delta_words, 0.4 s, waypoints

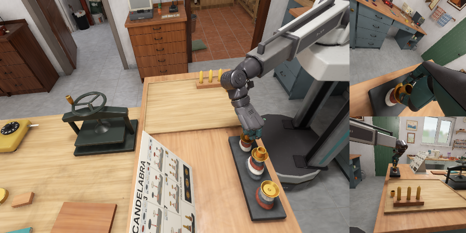R 239 613 469, 0 100 0, 55 0 -84, 20, tips 16 28 122, 24 60 122, 6 64 122, -8 29 64, -17 31 56. Base. Camera 1532, -7 72 69, 100 9 0

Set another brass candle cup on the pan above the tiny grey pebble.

R down 1 near 4 cw 45 close 15t501519493i499495499m500492497r500500499l501500501 B500500500
